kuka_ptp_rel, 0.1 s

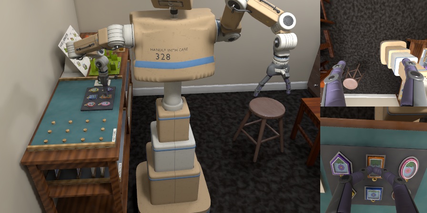R joints -48 58 -102 92 65 -22 66, -263 -402 43, -1 0 -100, 100 -5 -1, 0, tips 0 -9 145, 0 5 142. L joints 141 -14 131 110 49 38 -92, 358 388 385, 0 0 -100, 0 -100 0, 126, tips 0 75 146, 0 -74 147. Torso joints 634. Base. Camera 1364 -204 1070, -81 8 -58, 11 99 -1

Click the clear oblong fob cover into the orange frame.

R: PTP_REL {A1 0.44, A2 1.97, A3 -0.01, A4 3.59, A5 0.23, A6 -0.51, A7 -1.66}
R: SET_index({index_x 0.0, index_y 1.3, index_z 1.1})
